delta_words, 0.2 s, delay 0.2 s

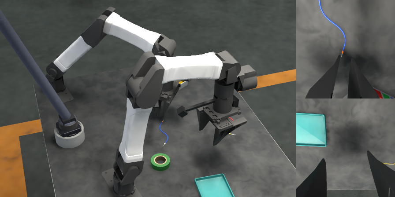R 168 1018 1129, 0 100 1, -46 -1 89, 75. L 27 1115 1349, 1 100 1, -92 0 40, 20. Camera 1152, -1 61 79, 100 2 0

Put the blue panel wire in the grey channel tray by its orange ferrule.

R right 0 tipaway 0 L right 3 down 2 near 1 ccw 1 tipright 1
